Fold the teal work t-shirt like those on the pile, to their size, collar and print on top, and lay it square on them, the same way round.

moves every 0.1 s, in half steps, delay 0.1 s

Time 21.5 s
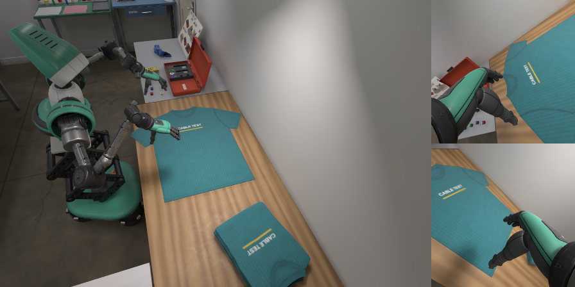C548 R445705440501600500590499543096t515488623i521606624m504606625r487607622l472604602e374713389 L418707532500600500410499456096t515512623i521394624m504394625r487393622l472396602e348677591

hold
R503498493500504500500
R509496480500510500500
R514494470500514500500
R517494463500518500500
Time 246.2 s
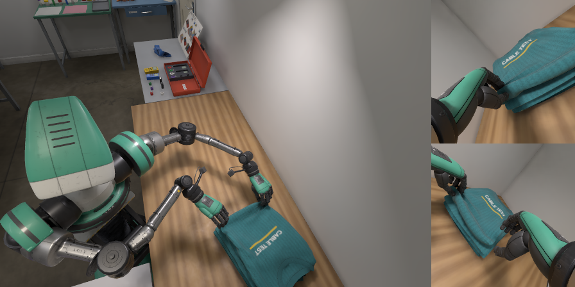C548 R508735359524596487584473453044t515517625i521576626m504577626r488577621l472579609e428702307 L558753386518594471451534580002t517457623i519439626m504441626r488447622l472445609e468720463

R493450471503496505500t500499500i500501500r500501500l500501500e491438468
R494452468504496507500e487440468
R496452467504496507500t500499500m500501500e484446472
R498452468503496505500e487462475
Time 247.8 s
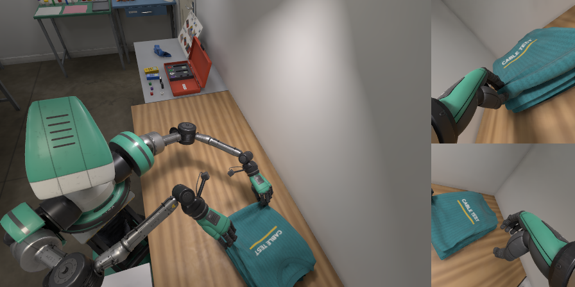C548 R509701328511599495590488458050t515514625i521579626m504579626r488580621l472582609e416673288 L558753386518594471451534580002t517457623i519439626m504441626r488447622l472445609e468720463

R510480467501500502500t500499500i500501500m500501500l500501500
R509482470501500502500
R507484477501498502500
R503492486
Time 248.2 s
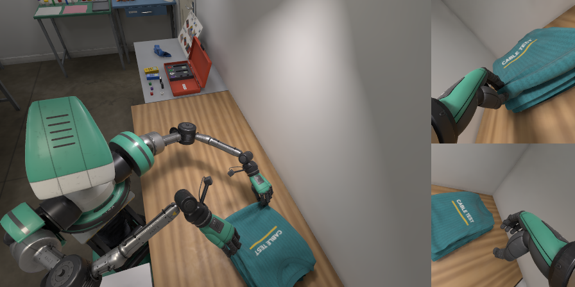C548 R511697321509600497591491459051t515514625i521580626m504580626r488580621l472583609e416673287 L558753386518594471451534580002t517457623i519439626m504441626r488447622l472445609e468720463

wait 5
Lr500501500
Lt502478489i501518494m501510496r500499500l500499500
Lt500495498i501508498m500504499r500495500l500495500
L498502501t498508501i501501499m500500499r500493500l500493500
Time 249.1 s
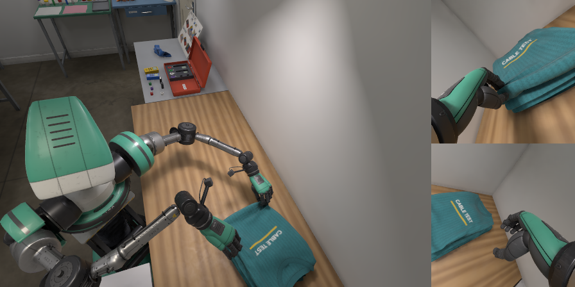C548 R511696320509600497591491459052t515514625i521580626m504580626r488580621l472583609e415673286 L558753386518594471451534580002t517457623i520439626m504440626r488446622l472444609e468720463

Lt497510501i500500499m500499499r500494500l500494500
Lt497509501
Lt498507501i501498500m500498500r500497500l500497500
Lt499507500i501497500m500497500r500497500l500496500
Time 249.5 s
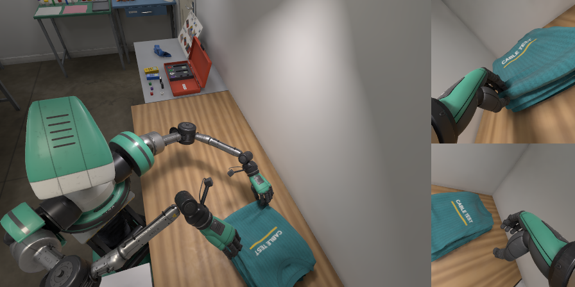C548 R511696320509600497591491459052t515514625i521580626m504580626r488580621l472583609e415673286 L558754386518594471450534580014t515468624i521440625m504439625r488439622l472438609e468720463

L498500501t499506500i500497500m500497500r500496500
Lt500503500i500496500m500496500r500495500l501495500
L498500501i500496500m500496500
L498500501t501502500i500495500m500495500r500495500l500495500
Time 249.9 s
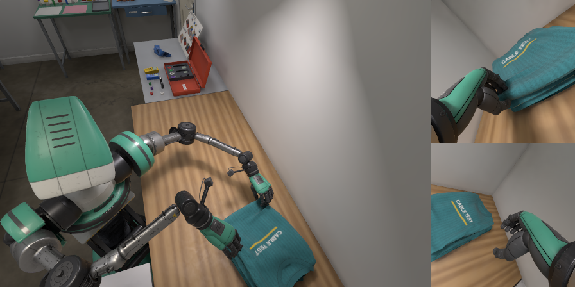C548 R511696320509600497591491459052t515514625i521580626m504580626r488580621l472583609e415673286 L558754386518594471450534580024t514474624i521435625m504435625r488434622l472433609e468720463

L498500501t501501500m500497500r500497500l500497500
L498500501t501504500i500495500m500494500r500495500l500494500
Lm500496500l500496500
Lt500503500
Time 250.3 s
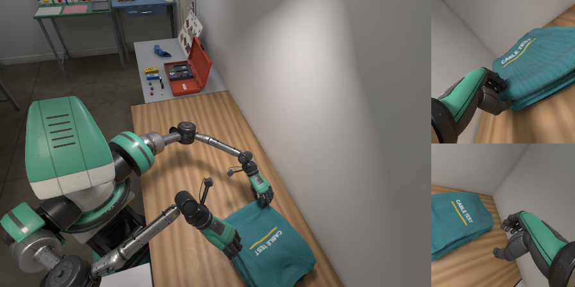C548 R511696320509600497591491459052t515514625i521580626m504580626r488580621l472583609e415673286 L558754386518594471450534580031t515476624i521430625m504430625r488429622l473427609e467720463

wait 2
Lt500503500i500497500m500497500r500497500l500497500
L498500501
Lt500503500i500497500
hold
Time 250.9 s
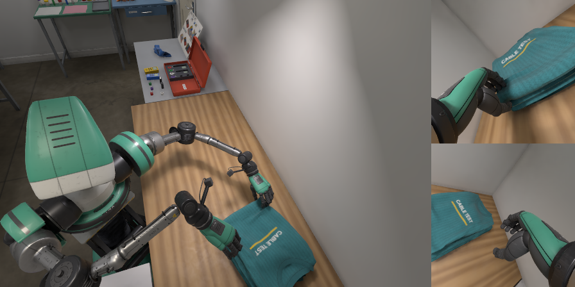C548 R511696320509600497591491459052t515514625i521580626m504580626r488580621l472583609e415673286 L558754386518594471450534580039t515480624i521426625m504426625r488425622l472423609e467720463

L498498501t500502500i500498500m500498500r500498500l500498500
L495492508
L494484513501500502500t500502500i500498500m500497500r500497500l500497500
R500498500 L491478515t500502500
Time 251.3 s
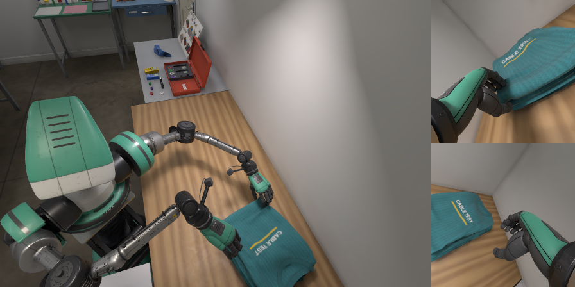C548 R511696320509600497591491459052t515514625i521580626m504580626r488580621l472583609e415673286 L557753388518594471450534580043t515482624i521424625m504424625r488423622l472421609e467719464

L491476515t500503500i500498500m500498500r500498500l500498500
L493474514503500501500t500502500
L497470509t500503500i500497500m500498500r500498500l500498500
L499464503504502502500t500502500
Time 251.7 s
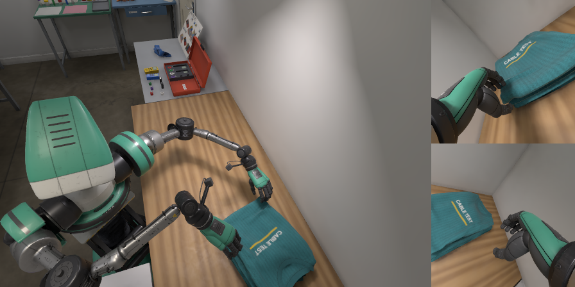C548 R512696320509600497591491459052t515514625i521580626m504580626r488580621l472583609e415673286 L556748391518595473450533580048t515485624i521422625m504422625r487421622l472419609e465716467

L502460499502504503500t500502500i500498500m500498500r500498500l500498500
L503458498504504502500i500498500m500498500r500498500l500498500
L506458498504504502500t500502500i500498500m500497500r500497500l500497500
L507454500504504502500l500498500
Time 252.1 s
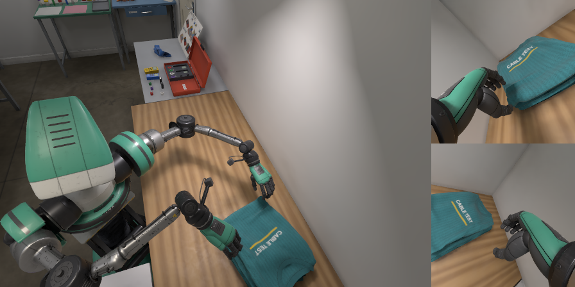C548 R512696320509600497591491459052t515514625i521580626m504580626r488580621l472583609e415673286 L556740391515595475452530582052t515487624i521419625m504419625r487419622l472417609e467711466

L508452497504504502500t500503500i500498500m500498500r500498500l500498500
L509454496504504502500
L509456496t500503500i500498500m500498500r500498500l500498500
L511456495501504502500i500498500
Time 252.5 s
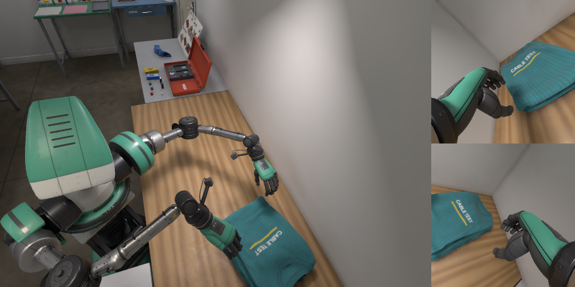C548 R512696320509600497591491459052t515514625i521580626m504580626r488580621l472583609e415673286 L558730390513596477454527585057t515489624i521417625m504417625r487417622l472414609e471710463

L510458494504504502500t500502500i500497500m500498500r500498500l500498500
L512462490504504502500m500498500r500498500
L515464486503504501500t501502500i500498500m500497500r500497500l500498500
L516464485503504501500i500498500l501500500
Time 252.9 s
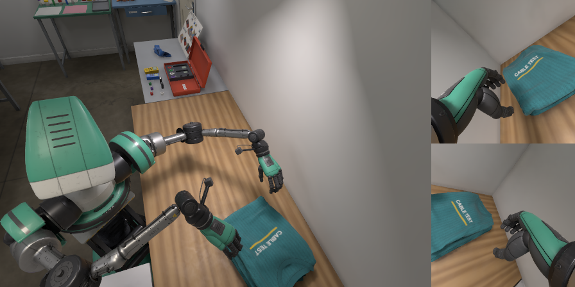C548 R512696320509600497591491459052t515514625i521580626m504580626r488580621l472583609e415673286 L561721388511597478456524587062t514491624i521414625m504415625r487414622l472412609e477712456

L516466485503504501500t500503500m500498500r500498500l500499500
L517470482501504502500i500498500m500498500r500498500l500499500
L517472482501504502500t500503500i499498500m500498500r500498500l500497499
L517474482503504501500r500498500
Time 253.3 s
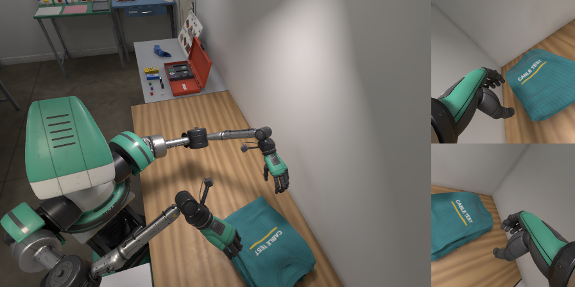C548 R512696320509600497591491459052t515514625i521580626m504580626r488580621l472583609e415673286 L564714385509597479459523588067t515494625i522412625m504412625r487412622l472410609e483711446

L515476483503504501500t500502500i500498500m500498500r500498500l500498499
L514480484t500502500i500498500r500498500
L513484487500502500500
L507490493
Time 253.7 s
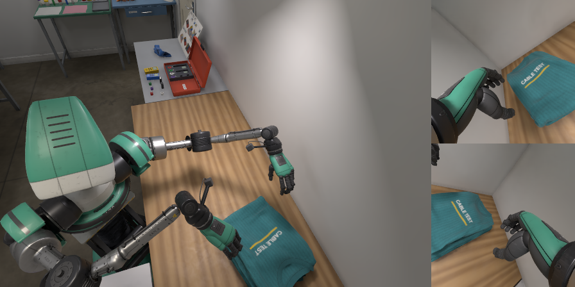C548 R512696320509600497591491459052t515514625i521580626m504580626r488580621l472583609e415673286 L568709381508598481461521590071t515496625i521410625m504410625r487409622l473411609e488707438

hold
L500498500502500499500
hold
hold
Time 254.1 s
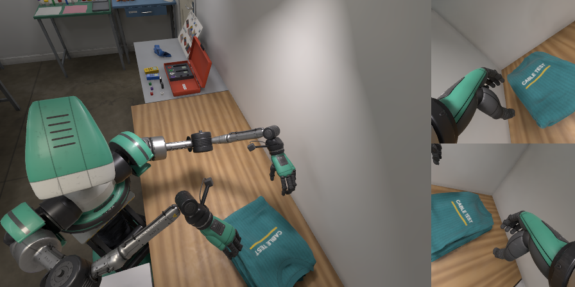C548 R512696320509600497591491459052t515514625i521580626m504580626r488580621l472583609e415673286 L568709381508598481462520590072t515497625i521410625m504410625r487409622l473411609e489706436

Li500499500
Lt517493501i501491499m500495501r500499500
Lt544467494i502476494m500481501r500490499l499495498
Lt556441478i504460482m500457492r498475495l495487495
Lt538424460i505460476m501450482r496456483l490475486
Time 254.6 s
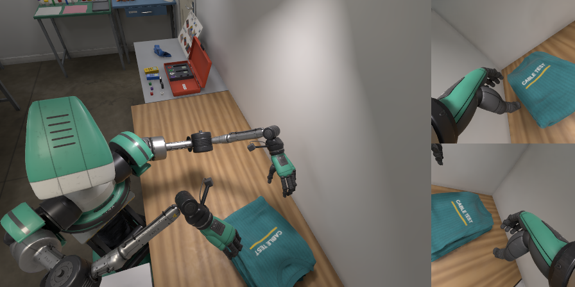C548 R512696320509600497591491459052t515514625i521580626m504580626r488580621l472583609e415673286 L568709381508598481462520590070t545480624i522393622m504397626r487403622l473410609e489706436

Lt499427455i503475482m501462481r496462482l488470478
Lt484454470i502489491m501483488
Li501494494m500491492r499490491
Lt490493497m500494494r499494493
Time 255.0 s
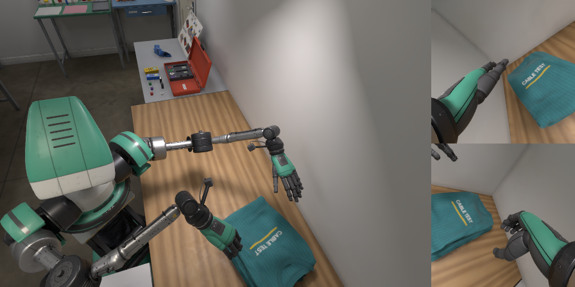C548 R512696320509600497591491459052t515514625i521580626m504580626r488580621l472583609e415673286 L568709381508598481462520590029t562400577i526360601m504352608r483361604l461380590e489706436

Ll499498497
Rt516507501i500510499m500505500r500501500
Rt542529493i502529494m500518501r499512501l499504499 Lt499499499r500499499l500498497
Rt553552477i504548483m500544497r498535496l496514496
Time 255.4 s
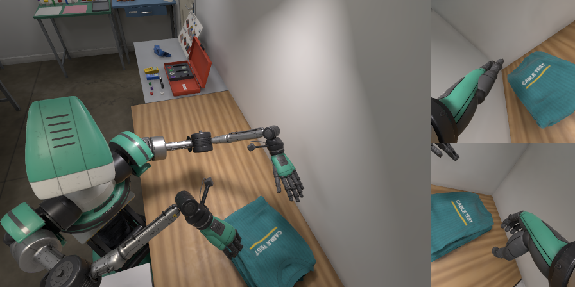C548 R512696320509600497591491459053t524517625i521586625m504583626r487581621l472583609e415673286 L568709381508598481462520590029t556396575i527357597m504347602r482356598l460380589e489706436

Rt537567460i505549475m500557485r496553484l492525489
Rt504565455i503530482m501548480r496546480l491530482
Rt487544468i501510492r498525485l493525482
Rt486520486i501507493m500510491r499510491l496516486
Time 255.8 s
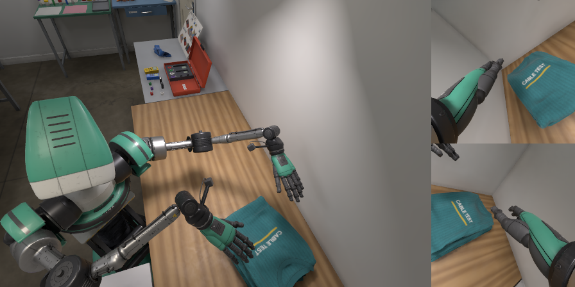C548 R512696320509600497591491459034t570592581i526638603m504644612r483636606l463611596e415673286 L568709381508598481462520590029t556396574i527357597m504347602r482355597l461379588e489706436

Rt489506499m500507492r499507493
R501502502t495502500m500505494l499503497 L499500498
R511510502499500498500 L501506487497498499500
R524518504498500497500 L503514475497496499500
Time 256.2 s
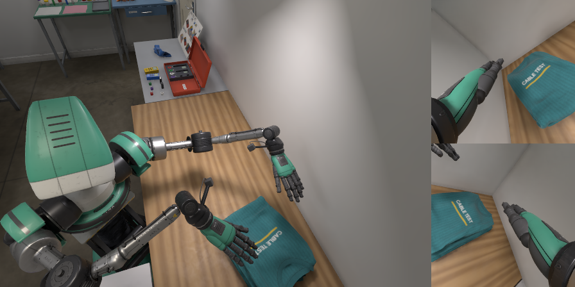C548 R512696320509600497591491459029t556604575i527643597m504653602r482645598l461623585e415673286 L568709380508598481462521590029t556396574i527357597m504347602r482355597l461379588e489706436

R532524506497498495500l499501499 L506520465496496498500
R537530505497498492500e512508516 L507522462496494498500
R539534506497498492500 L506524461495492496500
R539536506497498492500 L507526460495492496500
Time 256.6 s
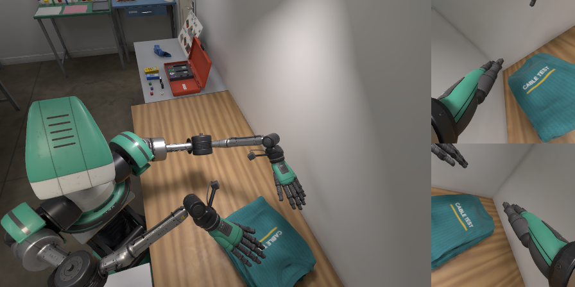C548 R519702321513599495591486460029t556604574i527643597m504653602r482645597l460624584e418675290 L570713373510597479458524588029t556396574i527357597m504347602r482355597l461379588e489709434

R540540507496500491500 L508530457495494496500
R542544506496500491500 L508534457495492496500
R542548506496498491500 L506536458495490496500
R540548507495498489500 L506538458495492496500
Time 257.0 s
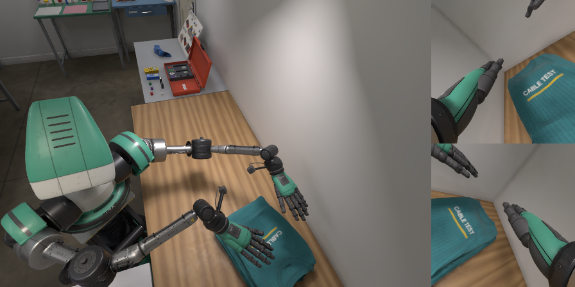C548 R529711322518598492590480462029t556604574i527643597m504653602r482645597l460624584e422680295 L571720363514596476454528584029t556396574i527357597m504347602r482355597l461379588e488714432

R535550506495498489500 L506540461494492494500
R532554506497498488500 L505542463492490495500e493522500
R532556506497498488500 L504544466492490495500e493520500
R528556506495498489500e510542515 L504544469494490494500e492522498
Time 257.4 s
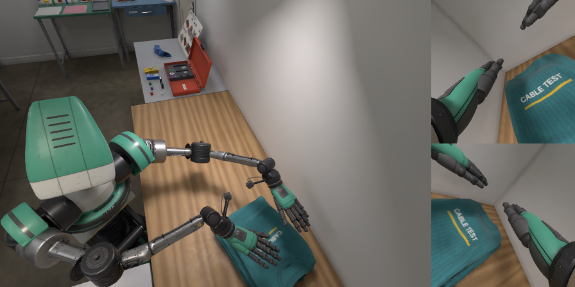C548 R537723324526596490589472464029t556604574i527643597m504653602r482645597l460624584e425687299 L573729355518594473449533579029t556396574i527357597m504347602r482355597l461379588e487719431

R522556505495498489500e506546510 L504546473494490494500
R519556504495498489500e505548508 L504546476495492496500
R515556502495498489500e502546506 L503546482495492496500
R511556502495498489500e500544504 L500546486494492494500
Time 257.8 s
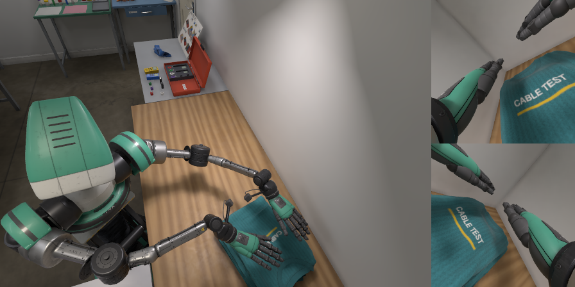C548 R542735324534593487587464467029t556604574i527643597m504653602r482645597l460624584e427696302 L574739349523593470445538574029t556396574i527357597m504347602r482355597l461379588e486724431

R505552504495498489500e498542501 L499544491492492495500
R502554503496498491500e496544500 L498544494493492497500
R500550500 L500540496496492498500
R499548498 L501538497498494497500
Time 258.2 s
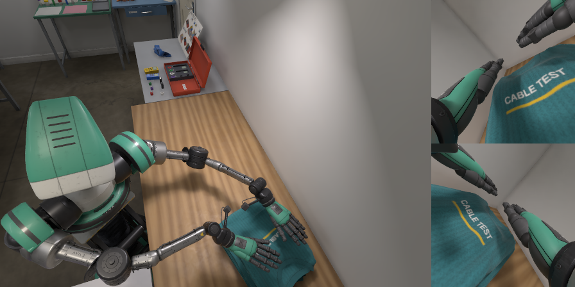C548 R544747325540590485585457469029t556604574i527643597m504653602r482645597l460624584e426705303 L574749347528590467441543568029t556396574i527357597m504347602r482355597l461379588e483729431

R500544500 L500538500
R500542500 L498536501
R498538501e495532510 L498532501
R499532498 L500528500
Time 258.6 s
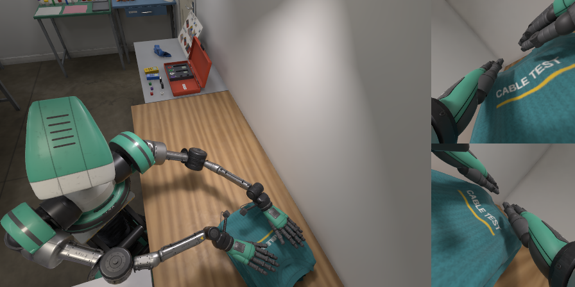C548 R544757325541590485585457469029t556604574i527643597m504653602r482645597l460624584e426711305 L574757347530590467440544567029t556396574i527357597m504347602r482355597l461379588e481732431

R500522500 L500518500
R500512500 L500510500
R498508501 L500508500
R498508501 L498510501
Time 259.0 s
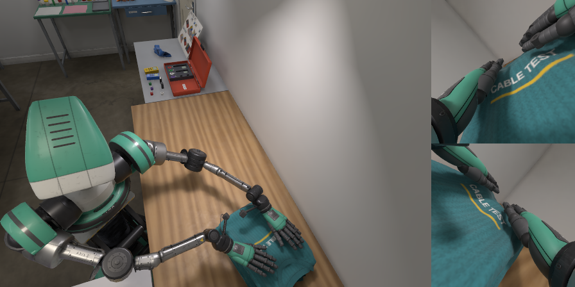C548 R544761325541590485585457469029t556604574i527643597m504653602r482645597l460624584e425715307 L575761347529590467440544567029t556396574i527357597m504347602r482355597l461379588e480734431

R500510500 L498510501
R500512500 L500510500
R500512500 L500512500
R500512500 L500514500
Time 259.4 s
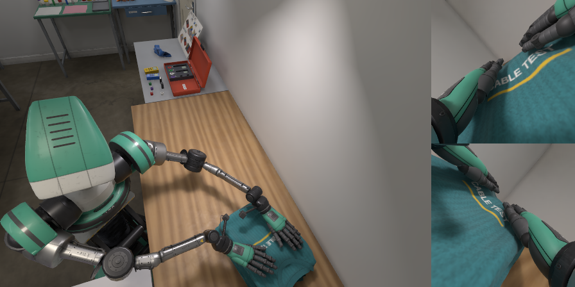C548 R544764325540590485585457469029t556604574i527643597m504653602r482645597l460624584e425716307 L575763347530590467440544567029t556396574i527357597m504347602r482355597l461379588e480734431

R498512501 L498514501
R497514499 L497512499
R499514498 L499512498
R500512500 L500512500
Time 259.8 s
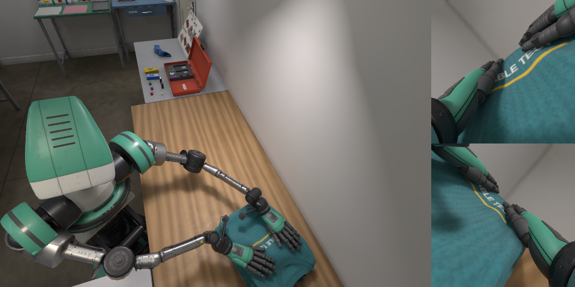C548 R544767325541590485585457469029t556604574i527643597m504653602r482645597l460624584e425717308 L574766347530590467440544567029t556396574i527357597m504347602r482355597l461379588e480735430

R500510500 L500512500
R500510500 L500510500
R500508500 L500508500
R498506501 L500506500
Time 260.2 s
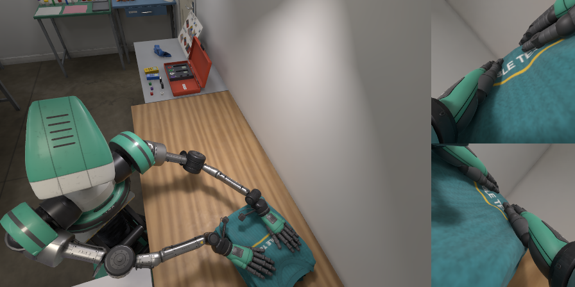C548 R544769325541590485585457469029t556604574i527643597m504653602r482645597l460624584e425718310 L574769347530590467440544567029t556396574i527357597m504347602r482355597l461379588e479736430

R498504501 L498504501
Ll499497496
R500500500t500500501 Ll499497495
Ll499497495
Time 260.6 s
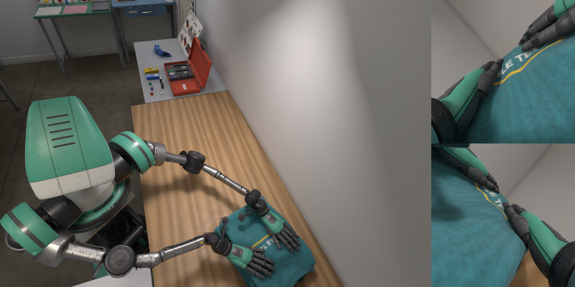C548 R544770325541590485585457469029t556604574i527644597m504653602r482645597l460624584e425719310 L574770347530590467440544567029t556396574i527357597m504347602r482355597l461379587e479736430

Ll499497495
Rt501499500 Ll500499499
Rt499500500
R500504500t499500500 L500504500
R500510500 L500510500l500499499
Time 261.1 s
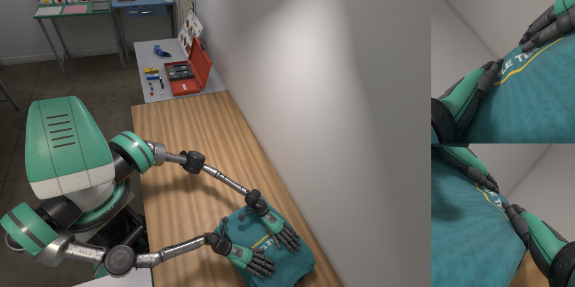C548 R544770325541590485585457469030t558603574i527644597m504653602r482645597l460624584e425719310 L574770347530590467440544567029t556396574i527357597m504347602r482355597l460377586e479736430

R500510500t498501500 L500512500
R500506500
Rt500500501 Ll499500499
Rt500499500
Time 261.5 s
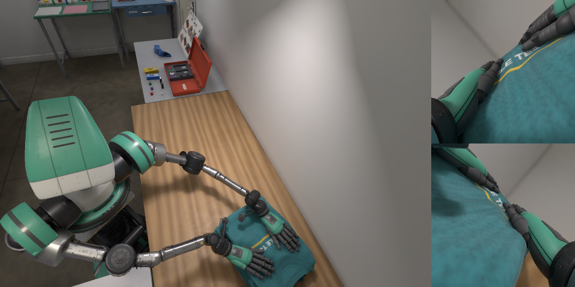C548 R544771325541590485585457469029t555604574i527644596m504653602r482645597l460624584e425720311 L574771347530590467440544567029t556396574i527357597m504347602r482355597l460376585e479737429

Lt500501501l499500499
Ri500499501 Ll500500499
Ll500500498
Rt498501501 Lr500501501l500500497
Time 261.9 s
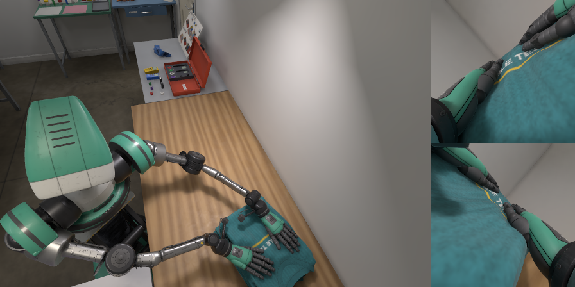C548 R544771325541590485585457469030t555604574i527644596m504653602r482645597l460624584e425720311 L574771347530590467440544567029t556396574i527357597m504347602r482355597l460378587e479737429

R500504500 L500504500
R500508500t499501501 L500508500l499498494
Rt501500501 Ll499498496
Ll499498497
